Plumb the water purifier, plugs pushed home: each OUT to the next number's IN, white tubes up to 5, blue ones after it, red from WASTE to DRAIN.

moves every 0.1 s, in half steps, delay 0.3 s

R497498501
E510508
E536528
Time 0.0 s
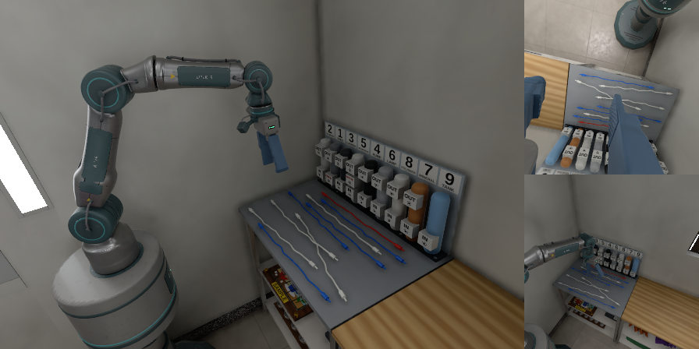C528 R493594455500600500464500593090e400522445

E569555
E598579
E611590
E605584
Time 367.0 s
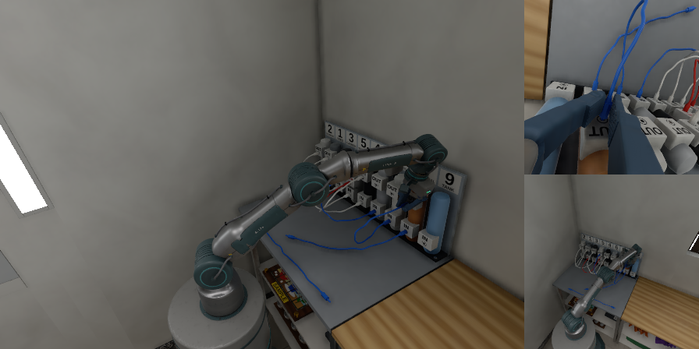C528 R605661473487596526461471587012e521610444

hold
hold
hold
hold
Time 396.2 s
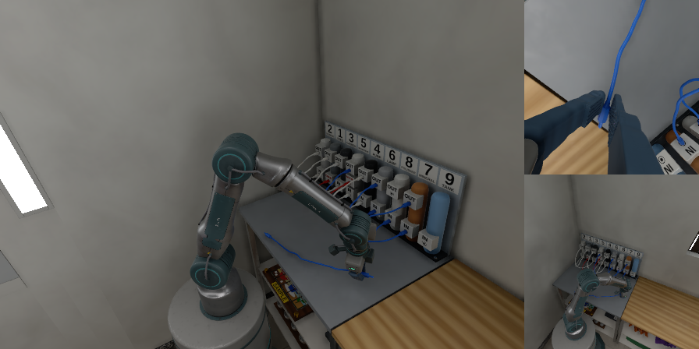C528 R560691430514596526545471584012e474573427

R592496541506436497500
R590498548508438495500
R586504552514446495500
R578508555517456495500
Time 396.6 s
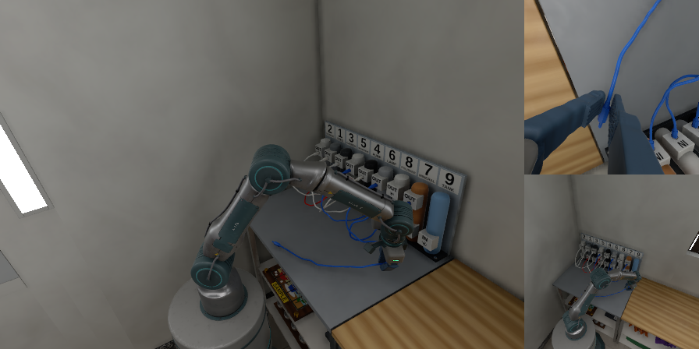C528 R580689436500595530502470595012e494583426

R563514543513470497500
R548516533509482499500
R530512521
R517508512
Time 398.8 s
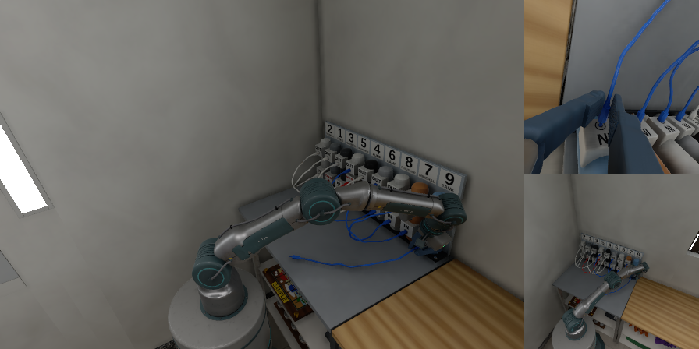C528 R611693454488591539461459582012e526617431

hold
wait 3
R500496500501500498507
R498496499
hold
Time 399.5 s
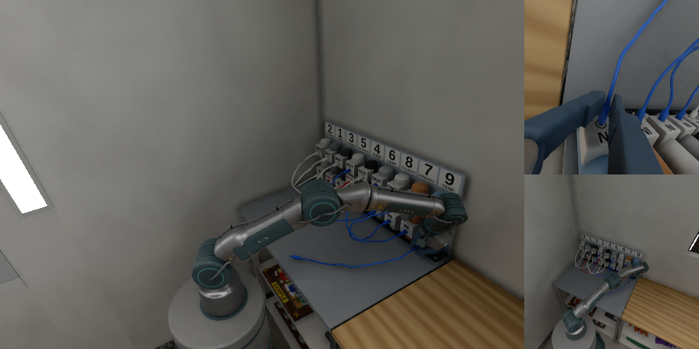C528 R612693454488591539461459582012e526618431

R496498500
R489500500501502498500
R481502498502504496500
R477502496502504495500
R477502497502504495500
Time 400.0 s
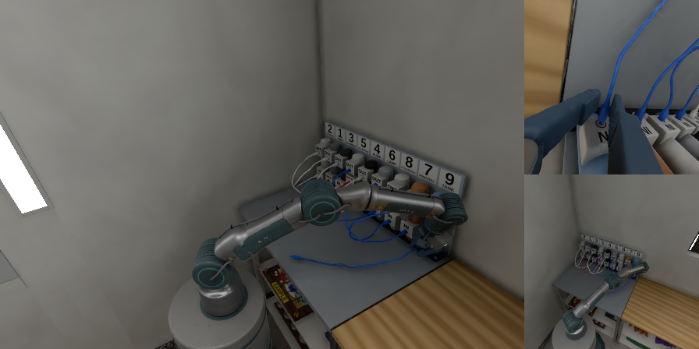C528 R612693454489591540460459582019e526617431

R487502494
R498502495
R505500498
R507498503
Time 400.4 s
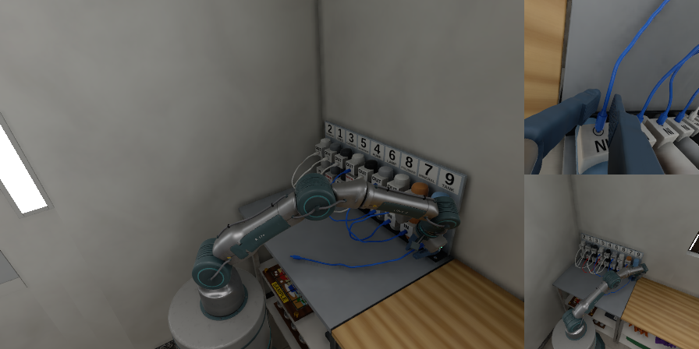C528 R608695453493591542461459583019e522611430

R505496504
hold
hold
R497498501501500498487
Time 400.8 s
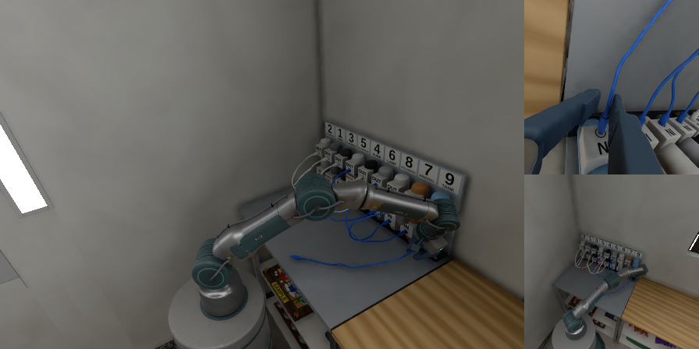C528 R609695453493591542462459583019e522611430

hold
hold
hold
hold
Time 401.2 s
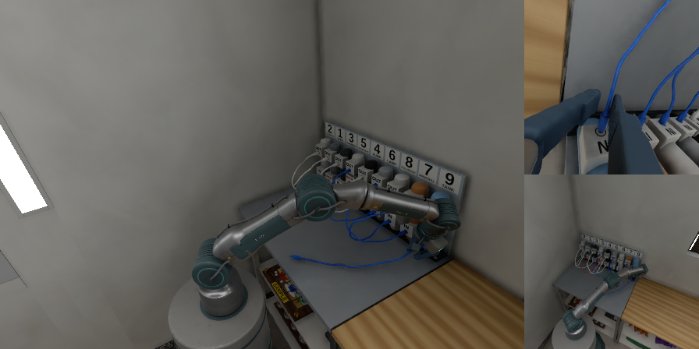C528 R609695453493591542461459583019e523612430

R499496502
hold
R499496502498500499497
hold
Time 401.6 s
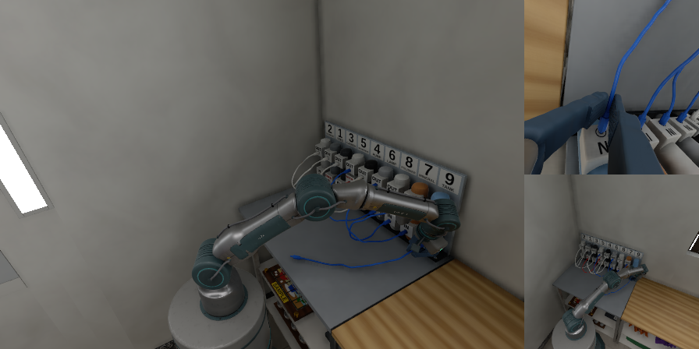C528 R609695453493591542461459583007e523612430

hold
hold
hold
hold
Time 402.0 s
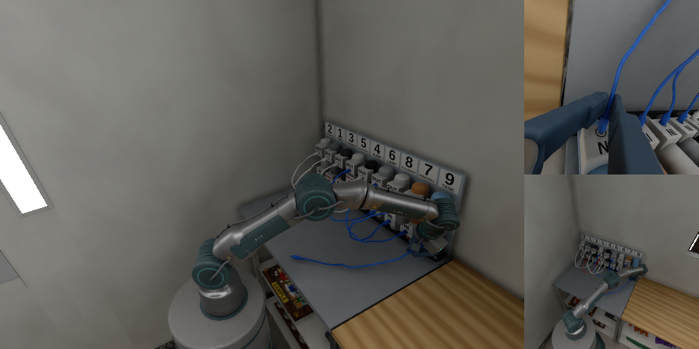C528 R609695453493591541461460583007e522612430

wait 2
R497494501498502504500
R497492501497502507500
R503494503497502507500
R509496506
R516496509
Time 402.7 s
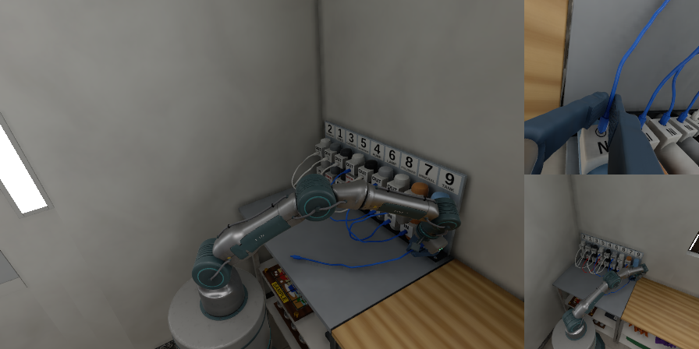C528 R609695453492591541463459583007e523612430

R520498510
R523498512
R526498515
R524498514
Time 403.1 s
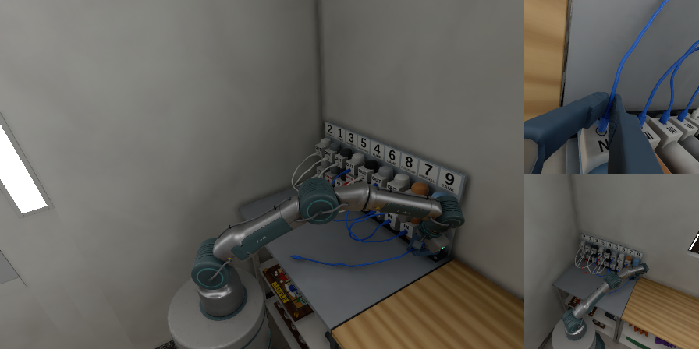C528 R610695453489591540464459584007e525615431

hold
hold
R507498505
R496498500
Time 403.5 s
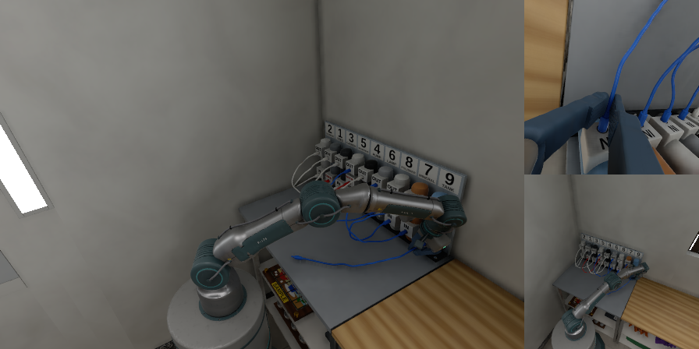C528 R611695453488591540465459584007e527619431

R494496500
R494496500
hold
hold
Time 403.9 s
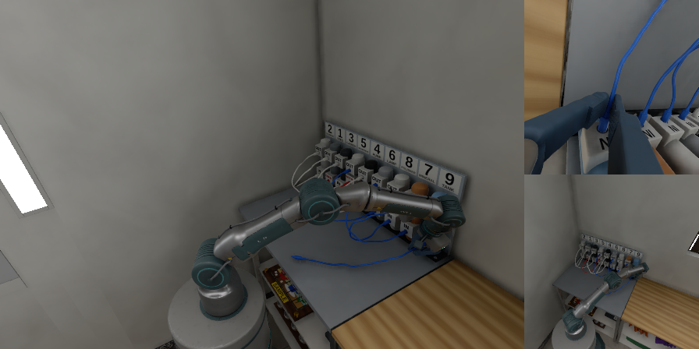C528 R611695453490591540464459584007e526616431

hold
hold
hold
R496496500500500500514
R497496501
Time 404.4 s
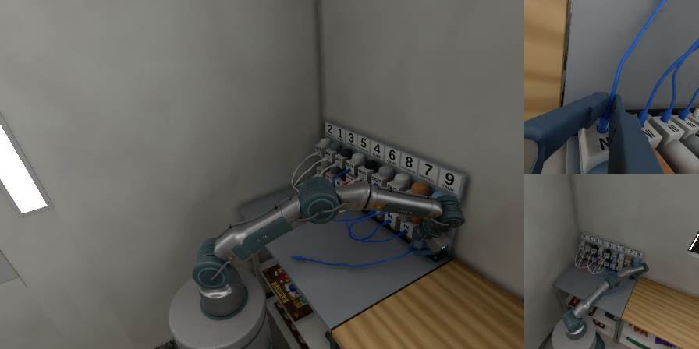C528 R611695453490591540464459584007e525615431

hold
hold
R496490499
R494482493
R487470484
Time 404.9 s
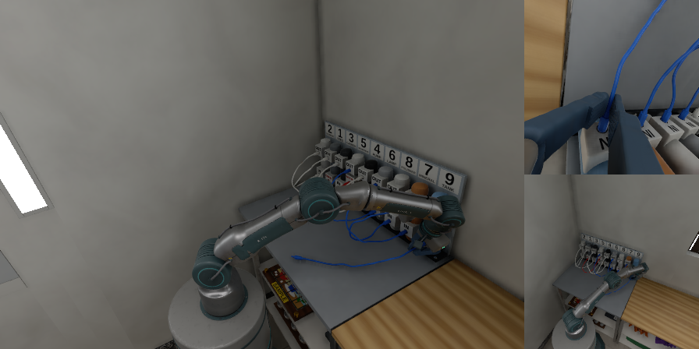C528 R611695453490591540464459584007e525615431

R479458477
R468450477500496500500
R456440476500490500500
R443424485498478499500
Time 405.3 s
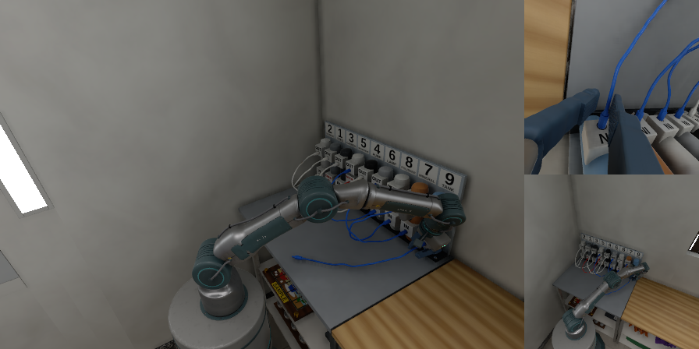C528 R609691451490591540464459584021e524614430

R435412500498464499500
R428404516496450500500
R423404524496442500500
R419408530496438499500
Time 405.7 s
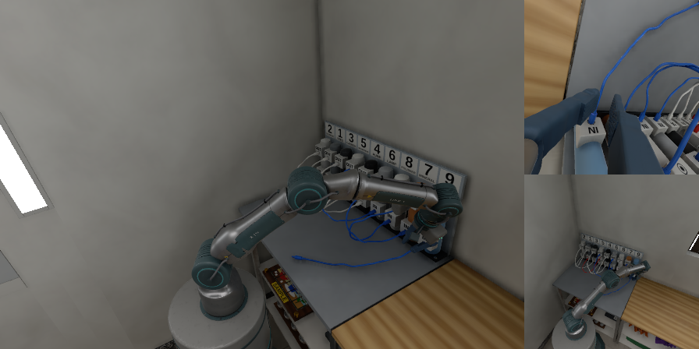C528 R600678447486591538455460580021e517604428

R416418530496436502500
R416440529496434501500
R413464529496432501500
R411482529497430499500
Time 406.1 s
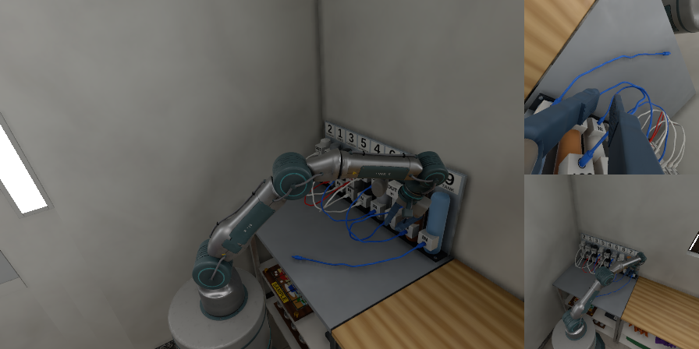C528 R584659452474593527426463556021e508594433

R413492529497430499500
R414498529498432499500
R415502531498432498500
R415512530498432496500
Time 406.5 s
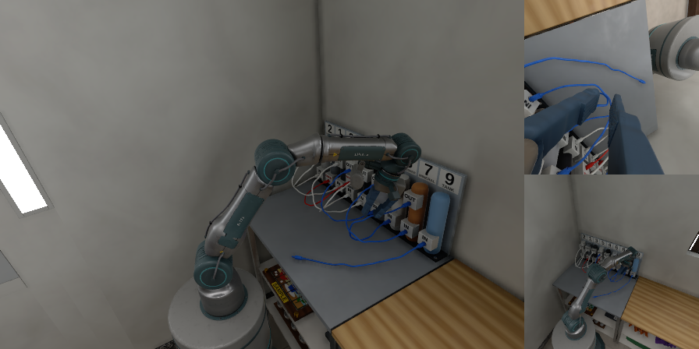C528 R566653458466593510408465515021e497585440

R417524528499432496500
R418542527499432496500
R419554529501432498500
R418562531501436498500
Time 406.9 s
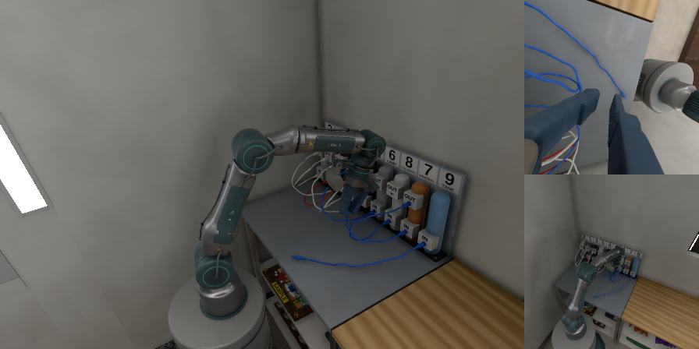C528 R549655464468594491411467469021e483577445

R419566531502440497500
R419572530501450496500
R422578529502464499500
R432584525502480499500
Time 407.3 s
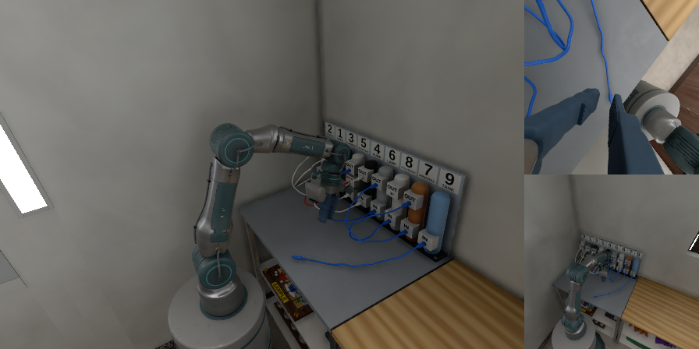C528 R532667470478595477435468431021e469572447

R444584520502490499500
R460566514
R474544507
R488520502
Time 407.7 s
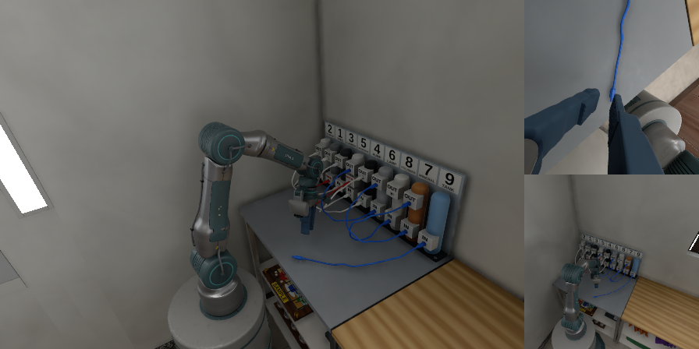C528 R517685476486595473453470417021e462570449

hold
hold
hold
hold
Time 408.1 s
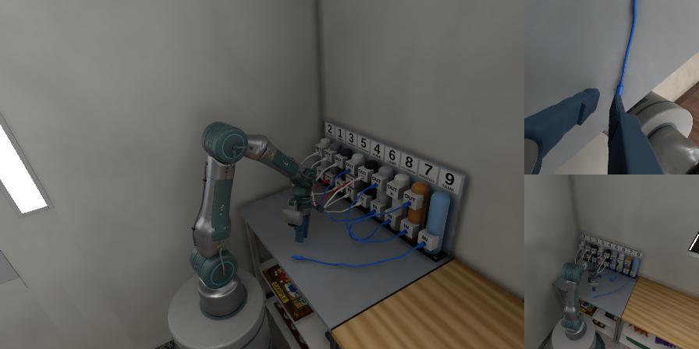C528 R513693477486595473453470417021e464571452

hold
hold
R502498499
hold
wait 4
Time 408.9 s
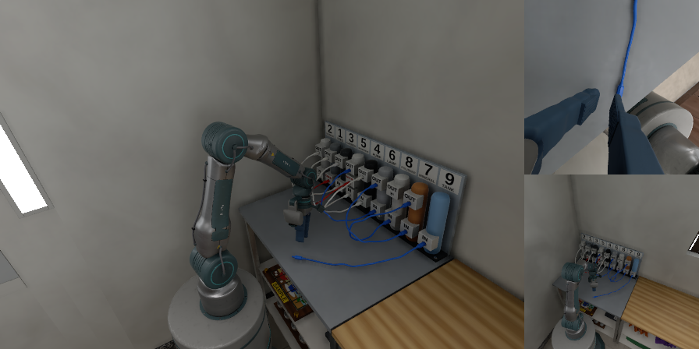C528 R513693477486595474453470417021e464571452

hold
R496508484500496500500
R492520468501492502500
R488532452501488502500
R488538446500484500500
R489540454500486500500
R491538471500492500500
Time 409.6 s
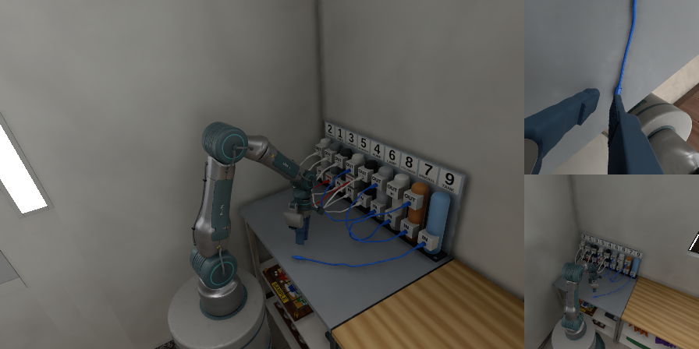C528 R512696475486595473456470416021e464571452

R496532486
R498524494
R497514499
hold
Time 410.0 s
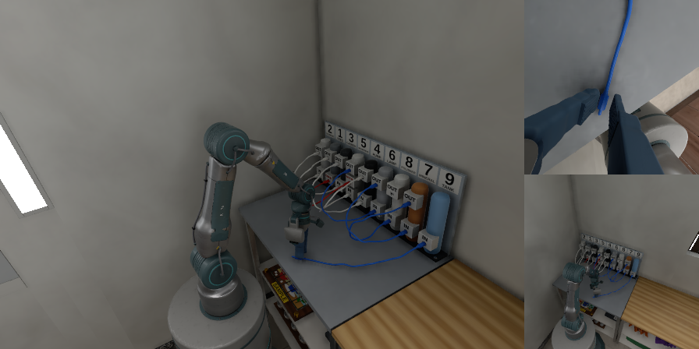C528 R510704466488595472463470412021e466572451

hold
R497500499500500500496
hold
hold
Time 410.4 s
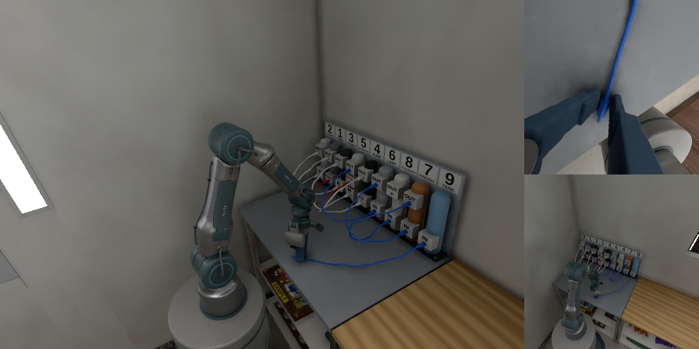C528 R510708465488595472464470412021e468572452

hold
hold
R500500500
R500504500500500500494
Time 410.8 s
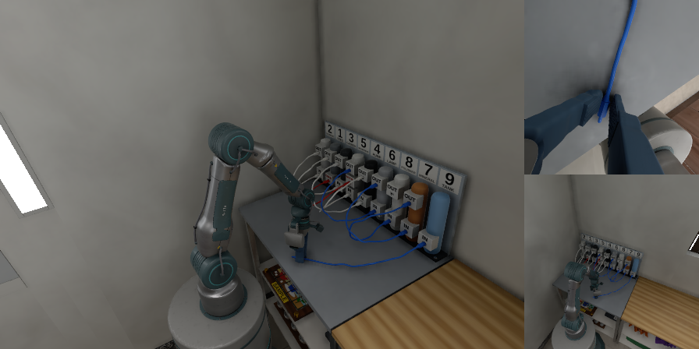C528 R510708465488595472464470412017e468572452

hold
hold
R499502498500500500497
hold
hold
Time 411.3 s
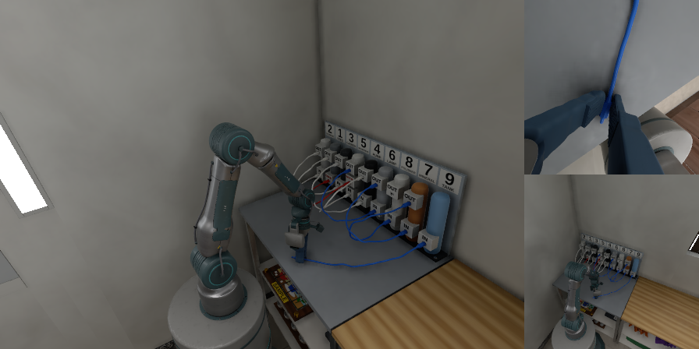C528 R510708465488595472464470412012e469573453

R499494498
R500482500
R503458501
R510436503
R526416505
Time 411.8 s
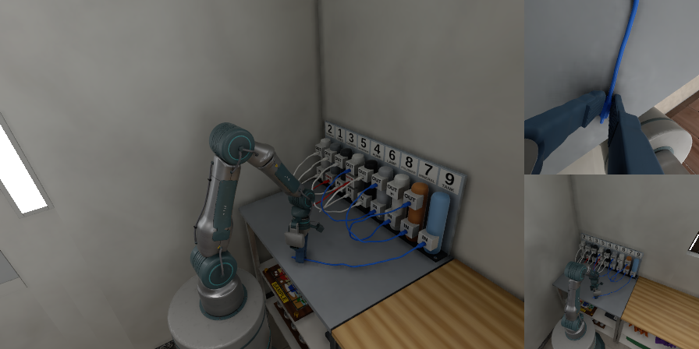C528 R510708465488595472464469412012e469573453

R540404508
R554398510
R562398514500502500500
R567406516500510500500
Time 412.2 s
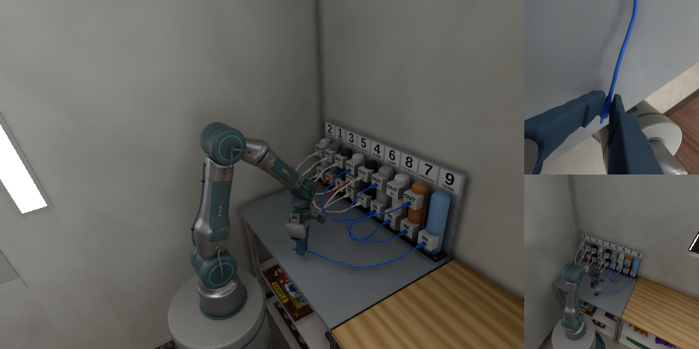C528 R513696466488595472464470412012e462570448

R564414515498522501500
R561426515496542502500
R554434513496558502500
R551442514497568502500
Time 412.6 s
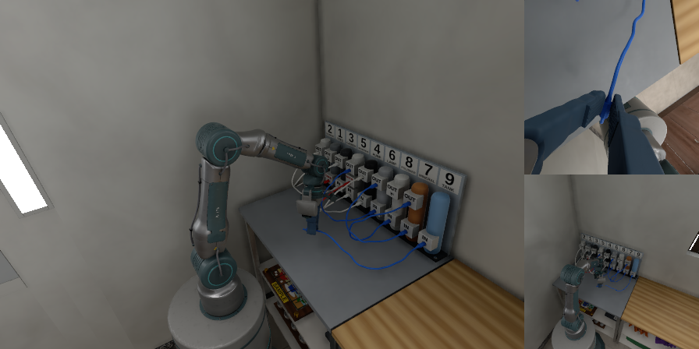C528 R525675469487595473461470413012e461569446

R548446513497572502500
R551454514497572503500
R549464515498572503500
R549476514498572503500
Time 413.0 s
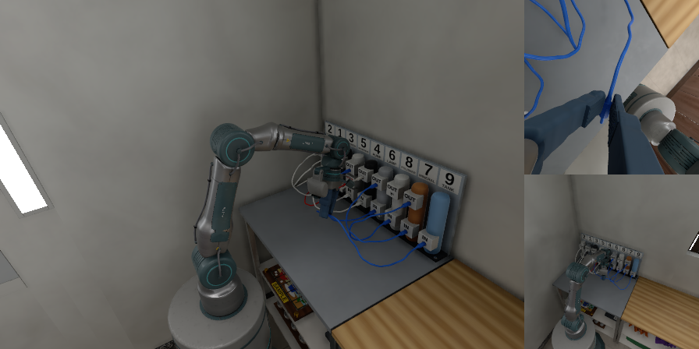C528 R537661472477595478432468434012e470573449

R550486516498572504500
R552494516499572502500
R550498516500572502500
R550498516500572502500
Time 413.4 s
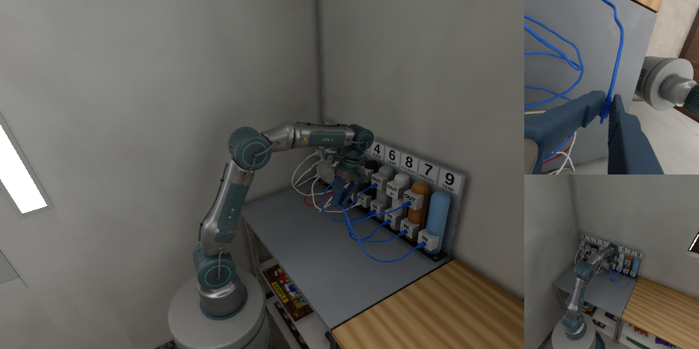C528 R548653475466594492409465477012e482578449

R551498515500572502500
R552498517502572501500
R553500517503572503500
R554498517504570502500
